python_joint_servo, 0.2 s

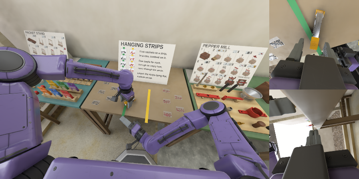R joints 76 24 50 127 -75 78 6, 340 95 763, 59 81 0, 0 0 -100, 2. L joints 126 24 53 109 -39 -78 47, 434 81 804, -6 4 -100, -66 -75 0, 58. Torso joints 595. Base. Camera 127 5 1306, 64 4 -76, 7 -100 0
right.servo_j([1.331, 0.420, 0.866, 2.212, -1.318, 1.366, 0.108])
right.gripper.move(0.002)
left.servo_j([2.191, 0.413, 0.917, 1.894, -0.673, -1.361, 0.822])
left.gripper.move(0.058)
torso.move(0.595)
base.move(0.000, 0.000, 0.000)

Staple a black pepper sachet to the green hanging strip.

right.gripper.move(0.000)
left.servo_j([2.225, 0.428, 0.921, 1.903, -0.642, -1.385, 0.827])
left.gripper.move(0.067)
